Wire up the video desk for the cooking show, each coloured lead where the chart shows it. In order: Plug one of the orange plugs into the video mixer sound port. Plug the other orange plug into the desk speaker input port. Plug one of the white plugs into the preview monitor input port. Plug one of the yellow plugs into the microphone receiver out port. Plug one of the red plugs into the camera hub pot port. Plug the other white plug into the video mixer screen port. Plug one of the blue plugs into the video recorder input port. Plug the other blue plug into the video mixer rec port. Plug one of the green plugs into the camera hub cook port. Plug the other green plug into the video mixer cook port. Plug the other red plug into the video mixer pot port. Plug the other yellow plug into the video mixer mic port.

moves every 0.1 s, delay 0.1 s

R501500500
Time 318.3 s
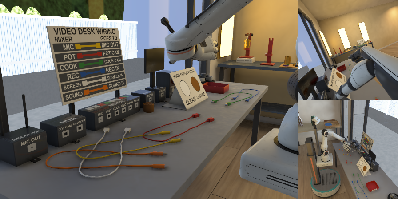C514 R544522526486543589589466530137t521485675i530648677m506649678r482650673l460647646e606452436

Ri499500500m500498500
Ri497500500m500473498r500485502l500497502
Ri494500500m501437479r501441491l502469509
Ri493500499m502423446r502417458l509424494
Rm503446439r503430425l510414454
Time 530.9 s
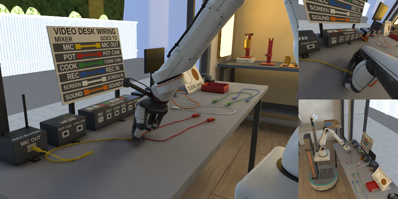C514 R487592467466594498494501600010t525545654i525589657m509562605r486557594l470555584e576456407

R502501500
hold
R501499500
Rt500502500i500497500
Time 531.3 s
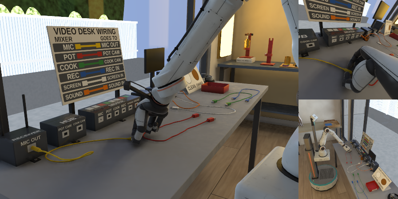C514 R487594467466594498495500600010t525545654i525589657m509562605r486557594l470555584e575457408

Rt499505500i500495500
hold
Rt500503500i501495500
Rt501502500i501495500
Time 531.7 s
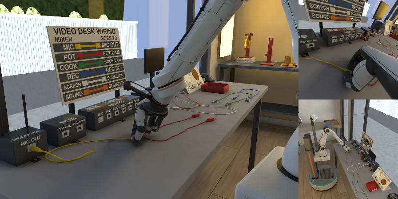C514 R487594467466594498495500600003t524549654i525585657m509562605r486557594l470555584e575457408

Ri501495500
Rt500503500i500495500
Rt500503500i500495500
Rt499504500i500495500
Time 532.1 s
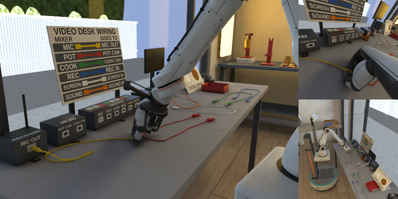C514 R487594467466594498495500600000t525551654i526579657m509562605r486557594l470555584e575457408

Rt500499500i500499499
Rt501504498i501495497m500500498r500500498l500500498
Rt501509495i502491494m500499495r500500496l501500496
Rt501510495i502490495r500500496
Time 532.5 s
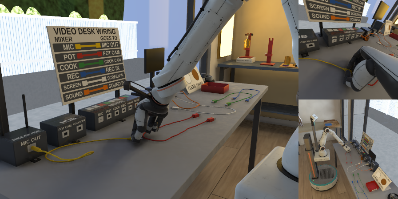C514 R487594467466594498495500600000t525552654i526578657m509562604r486557593l470555583e575457407

Rt501512494i502489494m500500495r500500496l501501496
Rt501508497i501493497m500500495r500500496l501501496
Rt501506497i501494497r500500496
Rm500500496r500501496l500501497
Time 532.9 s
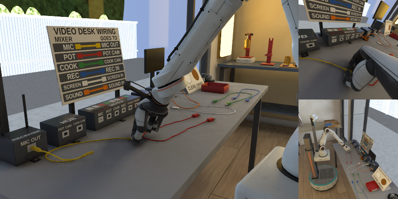C514 R487594467466594498495500600000t525552655i526577657m509561597r486557587l470556578e575457408

R502498499m500500496r500501496l500501497
R505494493m500500496r500501496l500501497
R509489486500499500500m500501496r499501496l500501497
R510490485500493500500
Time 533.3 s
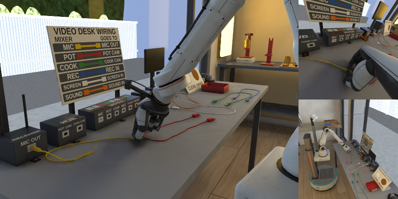C514 R488592465466594498495500600000t525552654i526577657m510561592r486557583l470558574e576456407

R509495486500486499500t501508496i502493496m500502498r499502498l500501499
R507499489498483498500t501509496i502492496m500502498l500501499
R506498491497483497500t501511495i502491495r500502499
R506499492498482497500t501512494i501489494r500502499
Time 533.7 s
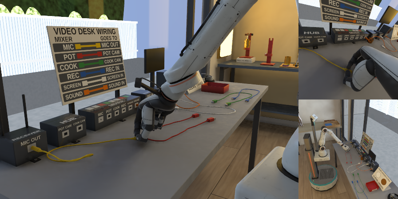C514 R492591459469595490475501597000t525552654i527577657m509564589r486559580l469559572e583454404

R505498493498482498500t501513494i501488493
R506499493497482498500t501514493i502487493
R506499493497482498500
R506499493498483499500
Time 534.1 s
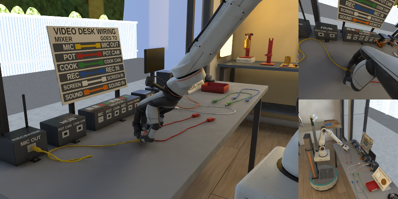C514 R495591455477595480450506586000t525552654i526577657m510564589r486561580l469559572e587453404

R505498492498482500500
R504499492499482502500
R504499493499482503500
R505499493499482502500
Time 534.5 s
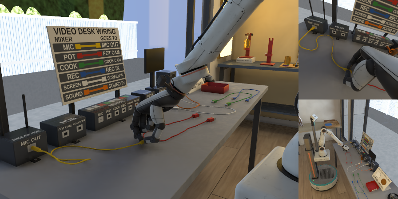C514 R497590451483595474428506569000t525552655i526577657m510564589r486561580l469559572e588453405

R506499492499483502500
R506500491499483502500
R505500491499482503500
R505500491499482502500
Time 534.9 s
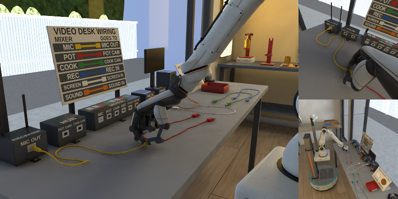C514 R499590447488595470412504548000t525552655i526577657m510564589r486561580l469559572e588454408

R505500492499482502500
R505500492499482502500
R506500491499483501500
R505500491499483501500
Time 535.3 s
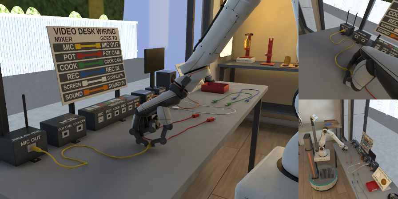C514 R501590443494594467402502522000t525552655i526577657m510564589r486561580l469559572e585455412

R505500491499482501500
R505500491499482501500
R505501490499482501500
R505500491499482501500
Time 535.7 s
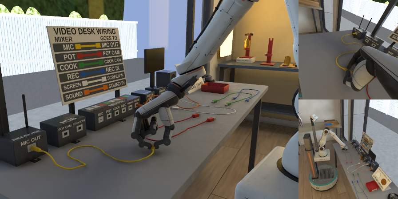C514 R504590439502594467400500495000t525552655i526577657m510564589r486561580l469559572e582456416

R505500491499482500500
R505501489499485500500
R506502487499487500500
R508505487499492500500
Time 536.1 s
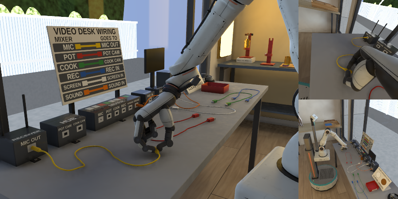C514 R506591435510594468405500470000t525552655i526577657m510564589r486561580l469559572e579458419

R508508488499497500500t501510495i502491495
R505506492t501506497i501495497r500501499
hold
hold
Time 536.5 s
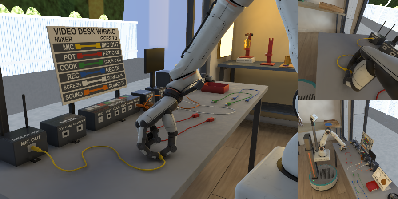C514 R509594431512594468406500465000t525552655i526577657m510564589r486561579l469559572e578459420

hold
Rt500503499i500497499
Rt499500500i500499500
Rt500499500i500501500
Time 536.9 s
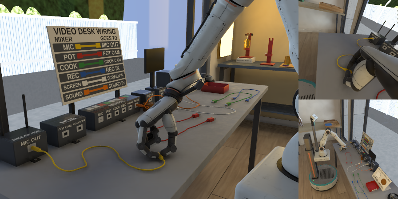C514 R509594431512594468406500465000t525552655i526578657m510564589r486561579l469559572e578459420

Rt500498500i500502500
Rt501498500i500503500
Rt500497500i499503500
Rt500493500i499509500m500498506r500498505l501498505
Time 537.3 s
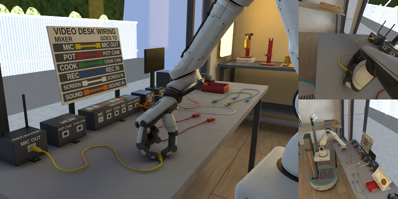C514 R509594431512594468406500465001t525550655i526580657m510564589r486561579l469559572e578459420

Rm500497510l500498505
Rt500496500m500497511r500497510l501497508
Rt500500499m499500509r500499506
Rt500501500i500500499m499501506r500500505l500500504
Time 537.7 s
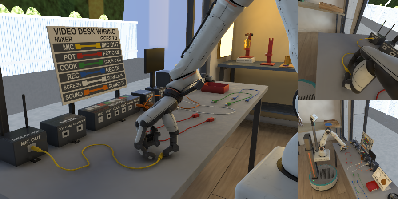C514 R509594431512594468406500465010t525544655i525588657m509561600r486558587l469556579e578459420

Rm500500503r500500503l500500502
Rm500501503r500500503l501500503
Rl501500502
Rr500499502l501500502
hold
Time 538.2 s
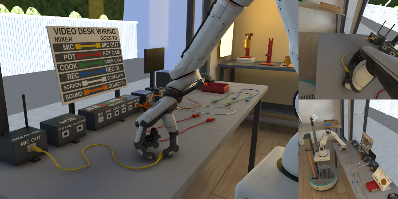C514 R509594431512594468406500465010t524544655i525589656m509562605r486558592l470556583e578459420

hold
R501489500t500498500i500502500
R501478501500501500500
R500474503500507500500i499502500
R499477505500513500500
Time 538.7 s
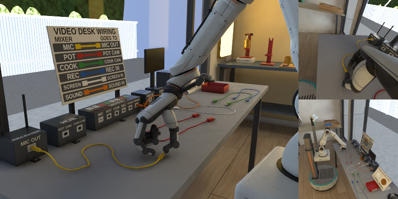C514 R509589431511594468406500466012t524543655i525590656m509562606r486557593l470556584e580457417

R499481508499516500500
R499486510499517500500
R497489513500518500500
R497491513500518500500
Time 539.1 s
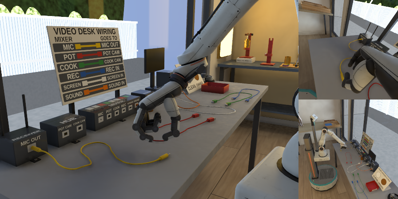C514 R508581434504594465401499488013t524543655i524591656m509562606r486557593l470556584e588454410

R497493515500518500500
R497495515500518500500
R496496515500518500500
R496497515501518500500
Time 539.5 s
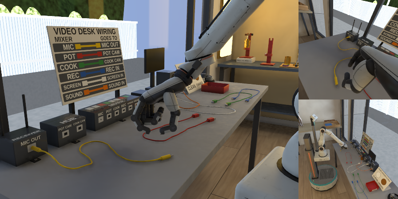C514 R505578440494593465401499516013t524543655i524591656m509562606r486557593l470556584e593452405

R496498515501518500500
R496499515501518500500
R496499515500518500500
R496499515500518500500
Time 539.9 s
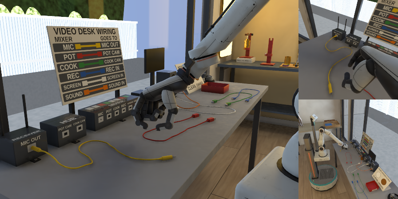C514 R503577447484593467409500542013t524543655i524591656m509562606r486557593l470556584e596452402

R496499515501518500500
R496500514501517500500
R496500515501518500500
R497500515501518500500
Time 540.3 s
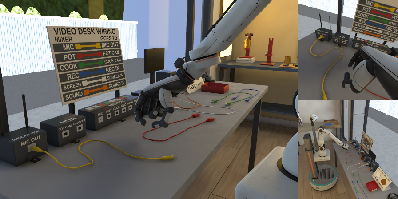C514 R500577454476593472424500565013t524543655i524591656m509562606r486557593l470556584e597452400

R497499515501518500500
R498499515501518500500
R498499515501518500500
R499499515501518501500
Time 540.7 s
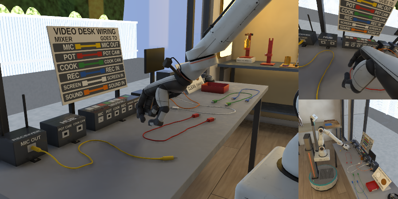C514 R499577462469593479444500583013t524543655i524591656m509562606r486557593l470556584e597451399

R500499515501518501500
R502499515501518500500
R503499515501518500500
R503500514501518500500
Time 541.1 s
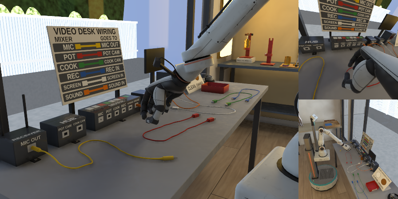C514 R498577469463592489469499595013t524543655i524591656m509562606r486557593l470556584e596452399

R504500514501518500500
R505499515501518500500
R507499514501518500500
R508500513501518500500
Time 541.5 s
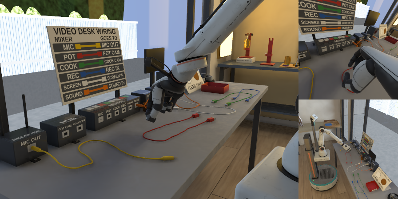C514 R500577476461592500497499600013t524543655i524591656m509562606r486557593l470556584e593452400

R508500513500518500500
R509500513500518500500
R510500512501518500500
R510500512501517500500
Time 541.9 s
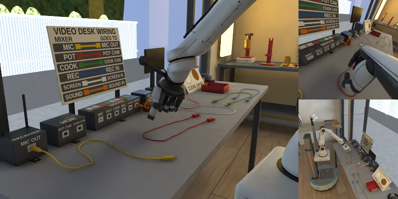C514 R503577482462592509521499598013t524543655i524591656m509562606r486557593l470556584e589453402

R511500511500517500500
R511500512500518500500
R511500511500518500500
R511500511501518499500
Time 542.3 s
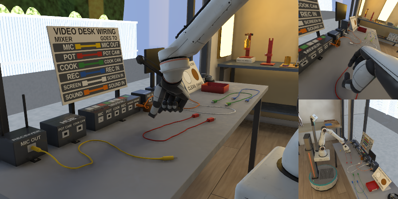C514 R509577488465592521549499587013t524543655i524591656m509562606r486557593l470556584e585454405

R511499512501518499500
R510500512500518500500
R511500512500518500500
R511500511501518500500
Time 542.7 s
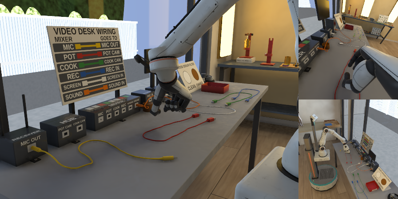C514 R514577494472592529571499570013t524543655i524591656m509562606r486557593l470556584e579456408

R511500511501518500500
R511500511500518500500
R511500512500518500500
R510500512500518500500
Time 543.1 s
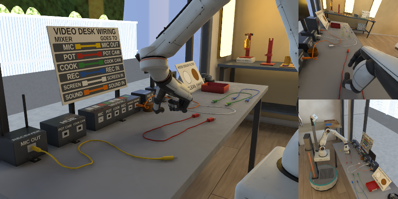C514 R519577499481591536588499548013t524543655i524591656m509562606r486557593l470556584e572459413

R511500512501518499500
R511500512501518499500
R510500512500518500500
R511500512500518500500
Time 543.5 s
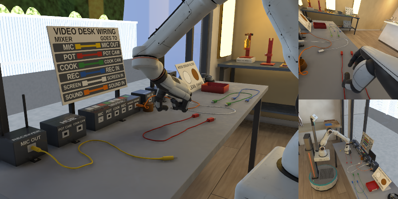C514 R524577504492591540597499522013t524543655i524591656m509562606r486557593l470556584e566463419

R511500512501517500500
R511500512501518500500
R511500512500518500500
R511500513500518500500
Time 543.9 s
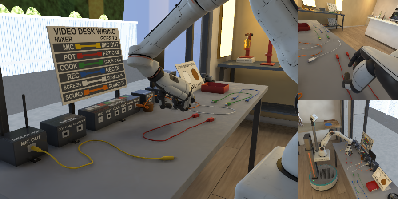C514 R529577510503591541600499495013t524543655i524591656m509562606r486557593l470556584e561468426

R511500513501517500500
R511500512501518500500
R511500512501518500500
R511500512501516500500
